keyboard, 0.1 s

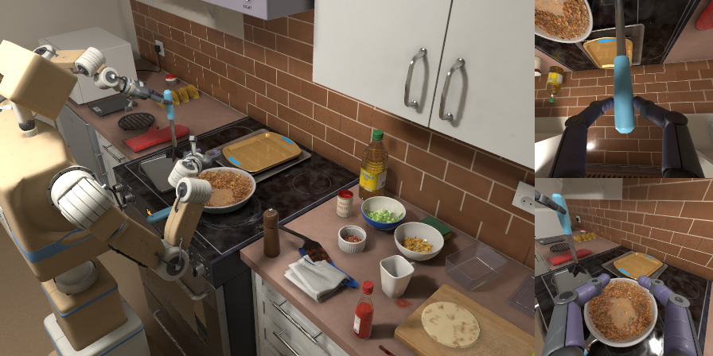R -220 763 1301, 15 25 96, 99 0 -15, 40, tips 0 -28 146, 0 28 146. L -387 694 1564, 69 56 46, -55 0 83, 22, tips 0 20 145, 0 -19 146. Base. Camera 1946, -2 56 83, 100 3 0

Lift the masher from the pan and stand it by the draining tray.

L> a17 f2 w14 q2 x15
